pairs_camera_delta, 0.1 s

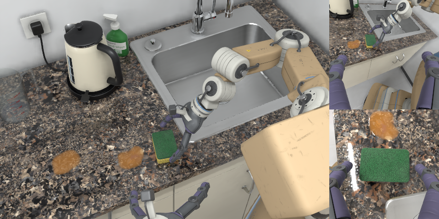R 11 91 1187, -56 61 56, -21 -76 62, 110, tips 0 -64 146, 0 63 147. L 7 166 809, 17 -37 91, 96 -16 -24, 126, tips 0 75 146, 0 -74 147. Camera 1941, -1 -62 -78

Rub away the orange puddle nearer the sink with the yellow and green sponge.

R: position x=-5 y=+13 z=+14 rotation rx=+0.0 ry=-0.1 rz=+0.2 grip=-1 thumb thumb_x=+0 thumb_y=-1 thumb_z=+0 index index_x=+0 index_y=+0 index_z=-1 | L: position x=+0 y=+0 z=+0 rotation rx=+0.1 ry=+0.0 rz=+0.0
